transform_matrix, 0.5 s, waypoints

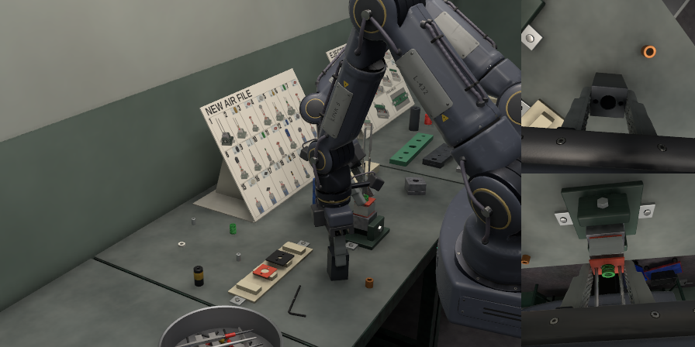R 364 -118 102, -57 10 -81, -18 -98 0, 37. L 371 61 52, -8 -4 -100, -50 86 0, 38. Base. Camera 77 1126 721, 36 -84 -41, -92 -39 -2
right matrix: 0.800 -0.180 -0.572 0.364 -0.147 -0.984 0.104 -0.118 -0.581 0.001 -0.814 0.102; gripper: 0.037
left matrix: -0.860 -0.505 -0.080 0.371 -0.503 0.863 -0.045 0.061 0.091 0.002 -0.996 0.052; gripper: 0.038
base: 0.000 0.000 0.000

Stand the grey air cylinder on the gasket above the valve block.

right matrix: 0.801 -0.181 -0.571 0.365 -0.148 -0.983 0.105 -0.119 -0.580 0.001 -0.814 0.101; gripper: 0.047
left matrix: -0.860 -0.504 -0.074 0.371 -0.503 0.863 -0.042 0.060 0.085 0.001 -0.996 0.053; gripper: 0.028
